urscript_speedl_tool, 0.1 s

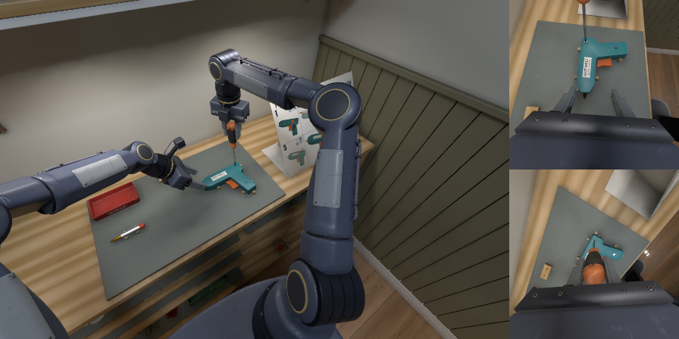R -75 480 574, 0 100 0, 92 0 -38, 33. L -190 581 459, 50 80 33, 56 0 -83, 64. Base. Camera 1488, 0 76 65, 100 0 0

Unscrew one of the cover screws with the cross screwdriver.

speedl(in_tool([0.002, 0.000, -0.024, 0.00, 0.00, 0.15]), a=5) # right
rq_move(254) # right
speedl(in_tool([0.000, 0.000, 0.000, 0.00, 0.00, 0.00]), a=5) # left
rq_move(106) # left
set_base([0.000, 0.000, 0.00])
